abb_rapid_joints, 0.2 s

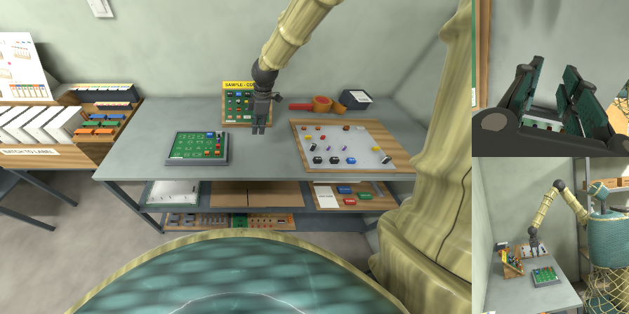R joints 150 2 11 113 -12 -38 112, 674 -141 102, 0 0 -100, -100 7 0, 30. Torso joints 510. Base. Camera 128 -6 554, 65 -5 -76, -7 -100 0
MoveAbsJ [149.9,1.9,10.9,112.9,-11.6,-38.3,111.9], vmax, fine, tool0;
g_MoveTo 30.4;
Set_torso [509.6];
Set_base [0.0,0.0,0.0];

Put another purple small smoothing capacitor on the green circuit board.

MoveAbsJ [151.2,5.1,7.2,115.0,-13.7,-37.7,109.1], vmax, fine, tool0;
